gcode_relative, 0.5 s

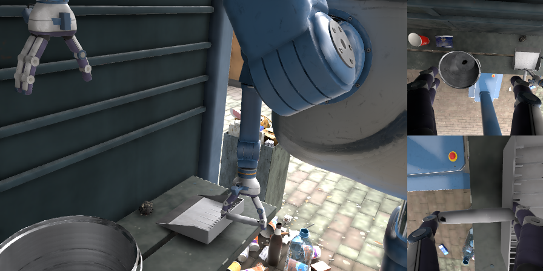R 372 -314 537, -13 15 -98, 99 1 -13, 122, tips 0 -70 147, 12 69 147, -12 69 147. L 594 190 1038, 0 0 -100, 0 -100 0, 126, tips 0 75 145, 12 -74 147, -12 -74 147. Camera -52 661 1235, 49 -79 -37, -83 -55 8

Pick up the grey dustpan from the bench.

T1 G91 G1 X34.5 Y24.4 Z-1.3 A0.1 B0.9 C0.0 S107.5
